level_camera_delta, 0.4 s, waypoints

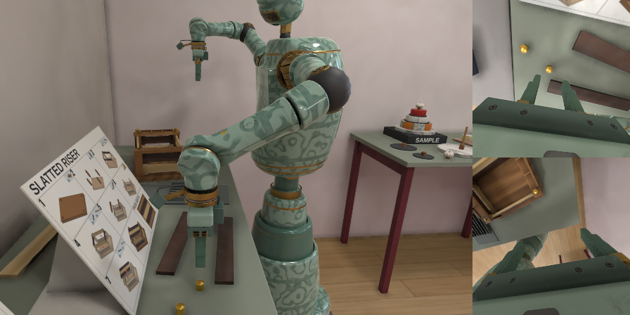R -170 113 1532, 0 100 1, -8 -1 100, 110. L -59 402 584, 0 100 0, -7 0 100, 42. Base. Camera 485, 1 31 95, 100 -4 0

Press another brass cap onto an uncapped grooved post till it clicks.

R500500500 L499505495500503500500 B500500500
